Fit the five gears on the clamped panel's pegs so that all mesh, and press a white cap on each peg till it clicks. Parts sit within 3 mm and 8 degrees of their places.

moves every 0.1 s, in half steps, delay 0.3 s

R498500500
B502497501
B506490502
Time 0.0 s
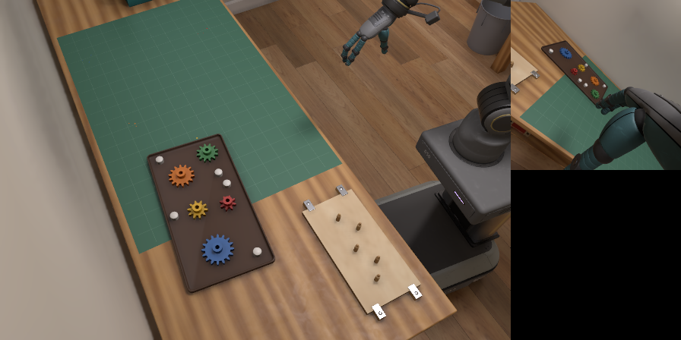C556 R567681454500600500406500466081t513490603i518589604m503590605e663646439

B513480504
B519470507
B525461509
B530454510
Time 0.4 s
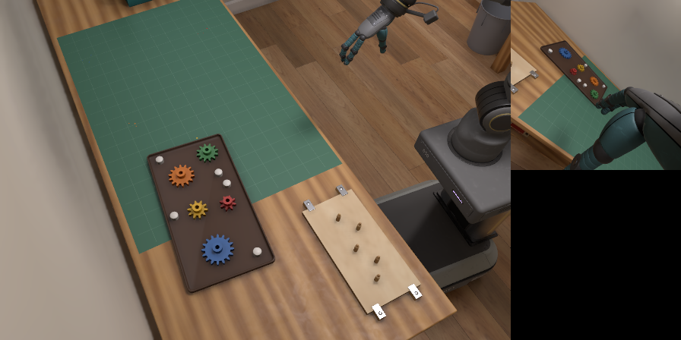C556 R565681454500600500406500465081t513490603i518589604m503590605e662646440

B534448512
B537443513
B539441514
B539440513
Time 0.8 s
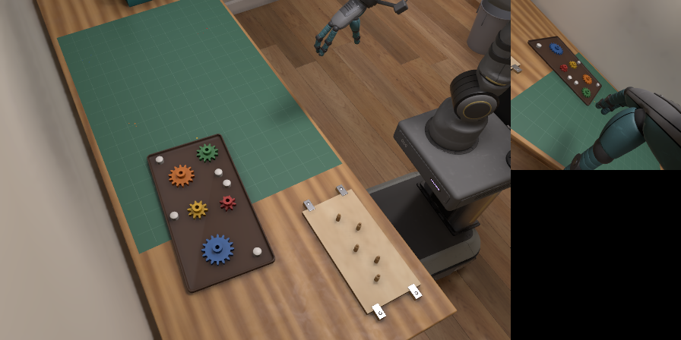C556 R549681464500600500407500463081t513490603i518589604m503590605e648646450

B538442513
B536444513
B533449512
B529456510
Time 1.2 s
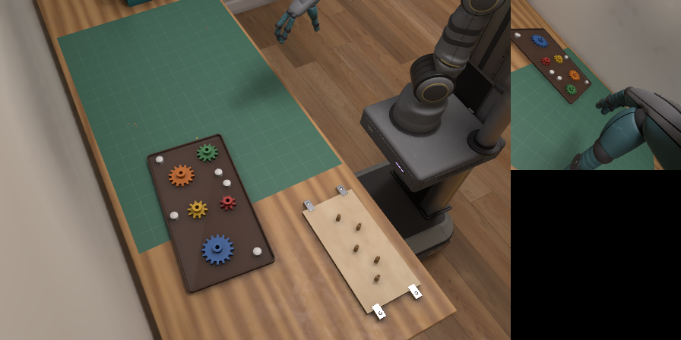C556 R525681476500600500409500460081t513490603i518589604m503590605e625646465

B524464508
B518473506
B511483504
hold
